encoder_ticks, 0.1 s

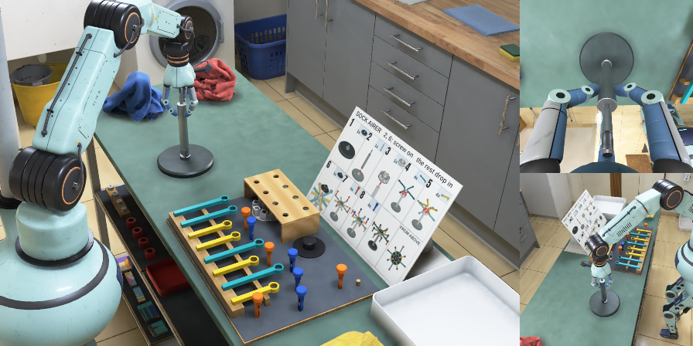R joints -43 44 72 -3 61 166, 443 421 185, -1 0 -100, -51 -86 0, 23, tips 0 -19 146, 17 12 147, -15 9 147. Torso joints 315. Base. Camera -156 -1247 1158, 38 74 -56, 89 -46 0
1555,2544,2868,2011,2746,3933,23,0,-19,146,17,12,147,-15,9,147,315,0,0,2048

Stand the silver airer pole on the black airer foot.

1556,2545,2868,2011,2746,3848,32,0,-25,146,22,14,147,-21,13,147,315,0,0,2048
